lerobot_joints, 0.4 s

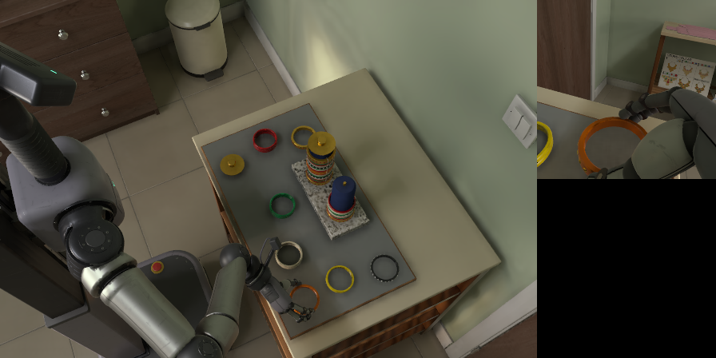R joints 70 71 68 123 11 94 2, 432 -323 857, 66 -11 -74, -9 -99 7, 64, tips 13 1 105, 20 75 106, 6 80 106, -8 34 50. Torso joints 803. Base. Camera 272 -633 2117, 15 45 -88, 92 -39 -5
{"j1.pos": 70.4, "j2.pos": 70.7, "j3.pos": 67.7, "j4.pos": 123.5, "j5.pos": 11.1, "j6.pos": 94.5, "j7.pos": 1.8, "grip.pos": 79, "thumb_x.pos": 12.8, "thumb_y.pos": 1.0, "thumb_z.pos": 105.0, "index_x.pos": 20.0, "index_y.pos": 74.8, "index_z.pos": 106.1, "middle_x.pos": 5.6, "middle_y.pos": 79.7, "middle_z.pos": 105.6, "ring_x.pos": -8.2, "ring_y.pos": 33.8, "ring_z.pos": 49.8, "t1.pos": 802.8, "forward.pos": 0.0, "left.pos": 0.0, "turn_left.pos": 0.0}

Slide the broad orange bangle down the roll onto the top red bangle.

{"j1.pos": 81.6, "j2.pos": 67.4, "j3.pos": 72.8, "j4.pos": 126.7, "j5.pos": 18.5, "j6.pos": 93.0, "j7.pos": -13.5, "grip.pos": 61, "thumb_x.pos": 12.5, "thumb_y.pos": 7.6, "thumb_z.pos": 105.6, "index_x.pos": 20.1, "index_y.pos": 75.2, "index_z.pos": 106.4, "middle_x.pos": 5.6, "middle_y.pos": 73.3, "middle_z.pos": 105.6, "ring_x.pos": -8.2, "ring_y.pos": 34.8, "ring_z.pos": 47.8, "t1.pos": 802.8, "forward.pos": 0.0, "left.pos": -0.1, "turn_left.pos": 0.0}
